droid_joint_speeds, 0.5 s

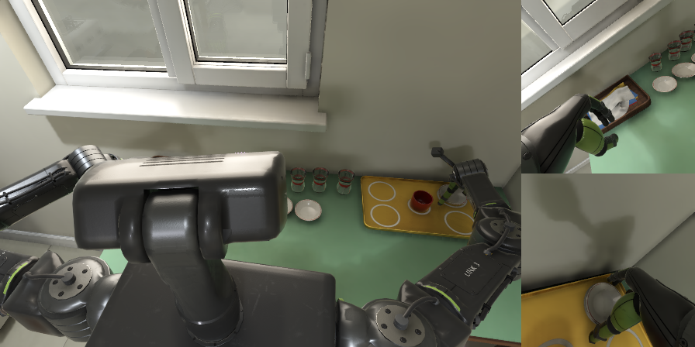R joints 74 48 -91 41 -115 43 -122, 642 -543 25, 10 8 -99, 69 -73 1, 96, tips 15 -8 124, 23 102 125, 6 103 126, -10 41 65, -22 39 59. L joints 87 89 -84 129 71 -58 45, 409 317 180, 2 -12 -99, -100 5 -2, 21, tips 15 -29 124, 23 -65 126, 7 -65 125, -10 -40 66, -21 -39 60. Torso joints 381. Base. Camera -108 -97 819, 68 16 -71, 17 -98 -5

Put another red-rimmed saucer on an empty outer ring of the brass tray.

[0.15, 0.15, -0.01, 0.30, -0.08, 0.19, 0.10, 0.00, 0.000, 0.000, 0.000, 0.000, 0.000, 0.000, 0.000, 0.000, 0.000, 0.000, -0.002, -0.001, 0.000, 0.000, 0.000, 0.00, 0.00, 0.00, 0.00, 0.00, 0.00, 0.00, 0.79, 0.000, 0.000, 0.000, 0.000, 0.000, 0.000, 0.000, 0.000, 0.000, 0.000, 0.000, 0.000, 0.000, 0.000, 0.000, 0.000, 0.000, 0.000, 0.000]
